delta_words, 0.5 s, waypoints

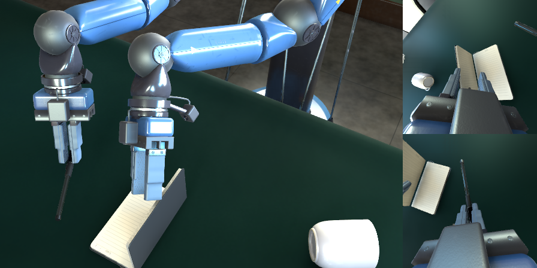R -245 655 518, 0 86 -50, -100 0 0, 13. L -93 628 422, -4 70 -72, -51 60 62, 44. Camera 1491, 0 75 66, 100 0 0

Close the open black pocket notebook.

R down 1 near 1 tipaway 0 close 6 L left 22 down 5 away 10 tipnear 6 tipright 5 close 1
